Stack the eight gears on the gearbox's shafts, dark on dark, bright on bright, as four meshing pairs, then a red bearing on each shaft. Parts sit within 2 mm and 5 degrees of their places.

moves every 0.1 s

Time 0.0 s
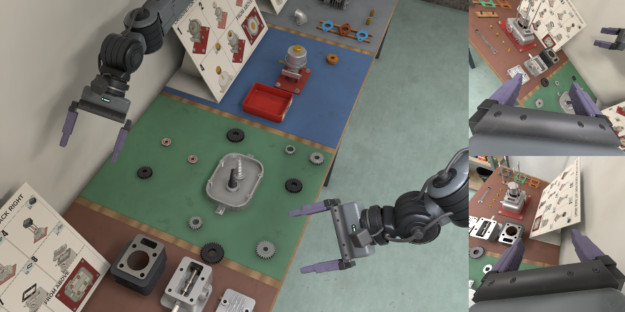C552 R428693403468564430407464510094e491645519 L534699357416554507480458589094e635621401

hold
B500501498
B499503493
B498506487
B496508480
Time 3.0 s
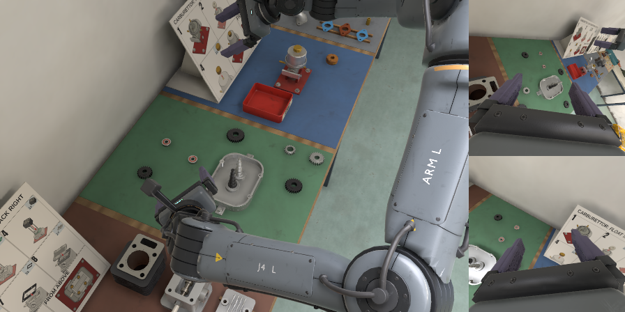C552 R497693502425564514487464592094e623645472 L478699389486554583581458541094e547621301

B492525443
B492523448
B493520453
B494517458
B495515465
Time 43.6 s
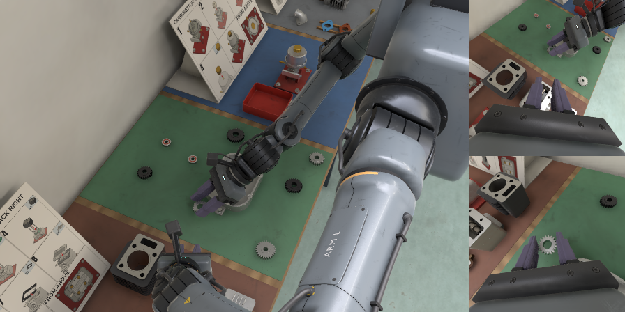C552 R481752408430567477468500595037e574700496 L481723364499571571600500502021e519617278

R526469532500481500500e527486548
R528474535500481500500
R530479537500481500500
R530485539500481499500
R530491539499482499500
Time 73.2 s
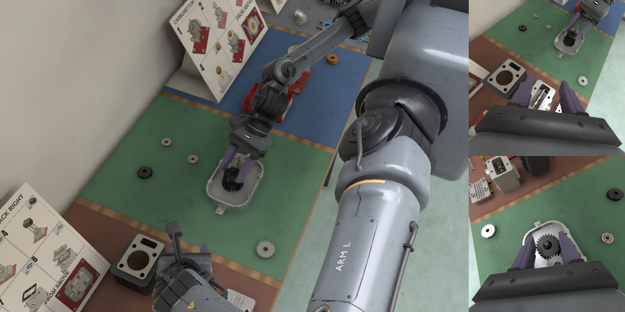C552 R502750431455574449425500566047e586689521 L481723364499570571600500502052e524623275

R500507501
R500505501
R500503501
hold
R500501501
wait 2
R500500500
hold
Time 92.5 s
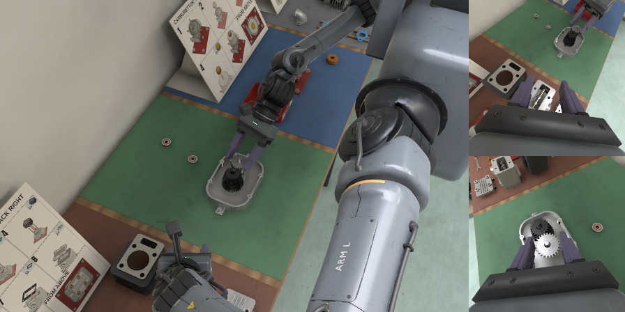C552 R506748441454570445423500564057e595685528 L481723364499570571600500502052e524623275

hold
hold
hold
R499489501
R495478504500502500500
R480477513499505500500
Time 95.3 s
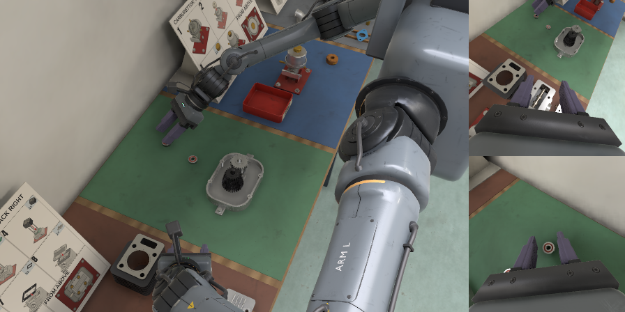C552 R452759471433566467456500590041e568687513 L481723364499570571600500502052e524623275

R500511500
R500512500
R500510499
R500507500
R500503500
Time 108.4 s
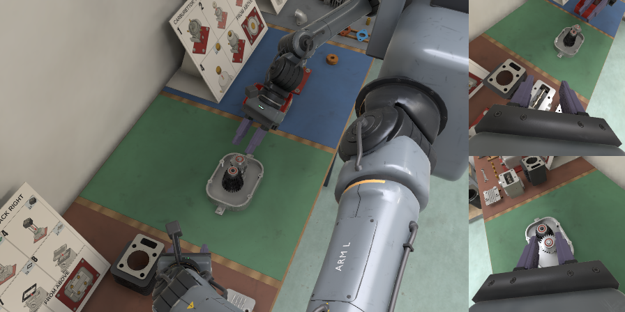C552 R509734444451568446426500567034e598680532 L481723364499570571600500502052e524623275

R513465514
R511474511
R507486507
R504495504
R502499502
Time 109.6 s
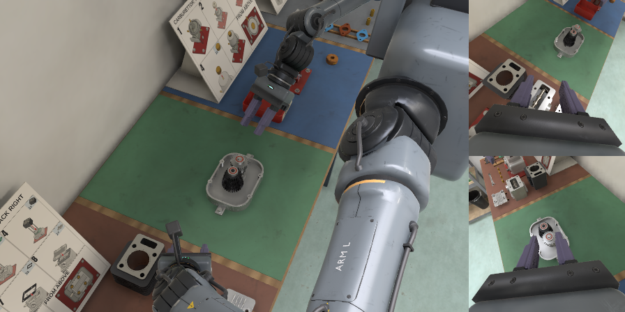C552 R514724449451568446425500567034e603671539 L481723364499570571600500502052e524623275

done
